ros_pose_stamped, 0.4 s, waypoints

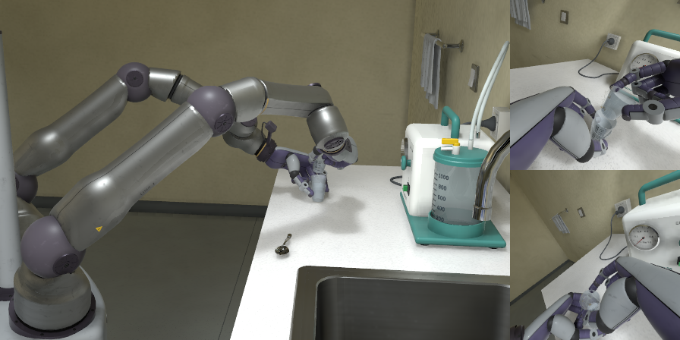R 712 -40 112, -2 82 -57, 99 -5 -10, 12, tips 17 25 137, 25 75 138, 5 33 87, -11 28 77. L 712 -19 26, 12 -74 -66, -98 -21 5, 11, tips 17 -27 137, 25 -74 138, 6 -33 87, -11 -29 77. Camera -203 -1362 525, 46 84 -27, 88 -48 1
right_pose: {position: {x: 0.7118, y: -0.0404, z: 0.1115}, orientation: {x: -0.657, y: -0.593, z: -0.304, w: 0.351}}
right_gripper: {position: 0.0120}
right_thumb: {thumb_x: 0.0166, thumb_y: 0.0251, thumb_z: 0.1367}
right_index: {index_x: 0.0246, index_y: 0.0747, index_z: 0.1383}
right_middle: {middle_x: 0.0055, middle_y: 0.0325, middle_z: 0.0867}
right_ring: {ring_x: -0.0109, ring_y: 0.0283, ring_z: 0.0773}
left_pose: {position: {x: 0.7121, y: -0.0187, z: 0.0258}, orientation: {x: 0.714, y: -0.564, z: 0.307, w: 0.279}}
left_gripper: {position: 0.0105}
left_thumb: {thumb_x: 0.0171, thumb_y: -0.0266, thumb_z: 0.1368}
left_index: {index_x: 0.0245, index_y: -0.0743, index_z: 0.1379}
left_middle: {middle_x: 0.0055, middle_y: -0.0330, middle_z: 0.0872}
left_ring: {ring_x: -0.0110, ring_y: -0.0289, ring_z: 0.0769}

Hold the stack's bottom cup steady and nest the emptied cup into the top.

right_pose: {position: {x: 0.7136, y: -0.0379, z: 0.1094}, orientation: {x: -0.658, y: -0.592, z: -0.305, w: 0.351}}
right_gripper: {position: 0.0003}
right_thumb: {thumb_x: 0.0180, thumb_y: 0.0288, thumb_z: 0.1364}
right_index: {index_x: 0.0236, index_y: 0.0703, index_z: 0.1373}
right_middle: {middle_x: 0.0055, middle_y: 0.0325, middle_z: 0.0874}
right_ring: {ring_x: -0.0109, ring_y: 0.0284, ring_z: 0.0779}
left_pose: {position: {x: 0.7118, y: -0.0179, z: 0.0260}, orientation: {x: 0.712, y: -0.569, z: 0.304, w: 0.276}}
left_gripper: {position: 0.0000}
left_thumb: {thumb_x: 0.0183, thumb_y: -0.0310, thumb_z: 0.1363}
left_index: {index_x: 0.0241, index_y: -0.0706, index_z: 0.1372}
left_middle: {middle_x: 0.0055, middle_y: -0.0327, middle_z: 0.0883}
left_ring: {ring_x: -0.0109, ring_y: -0.0286, ring_z: 0.0777}
